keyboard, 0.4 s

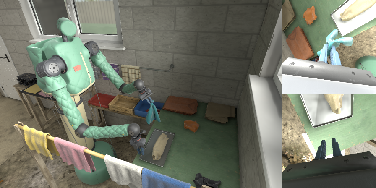R -57 1038 847, 19 97 -16, 89 -24 -38, 19. L 38 883 1260, 47 88 -6, -83 42 -36, 11. Base. Camera 1974, -3 53 85, 100 6 0

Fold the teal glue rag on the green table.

L> x4 B 57 2 0.2
